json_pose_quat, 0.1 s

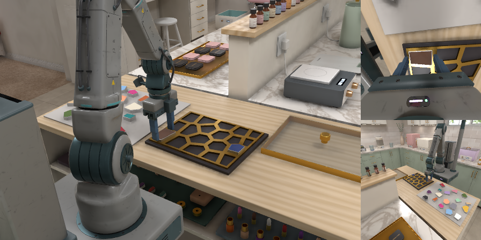R 391 97 37, 0 -1 -100, 100 -1 0, 65. Camera -381 -544 609, 71 53 -47, 57 -82 -5
{"arm": {"position": [0.391, 0.097, 0.037], "rotation": [0.003, 0.712, 0.702, -0.002], "gripper": 0.065}}

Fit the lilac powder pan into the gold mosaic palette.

{"arm": {"position": [0.391, 0.106, 0.051], "rotation": [0.003, 0.706, 0.709, -0.002]}}
